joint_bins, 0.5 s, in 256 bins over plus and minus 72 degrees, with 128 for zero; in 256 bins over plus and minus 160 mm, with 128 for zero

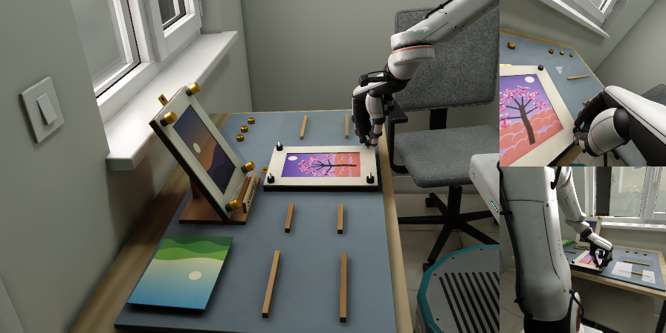R joints -14 -11 130 -61 72 81, 472 -22 64, 0 2 -100, 41 -91 -2, 4, tips 21 51 176, 33 82 179, 8 73 176, -14 61 80, -31 59 72. Torso joints 327. Base. Camera 631 1179 632, 12 -88 -47, -99 -8 -10

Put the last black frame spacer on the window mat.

128 129 129 128 125 131 10 125 119 130 129 136 130 128 129 128 128 128 128 128 128 128 128 128 128 128
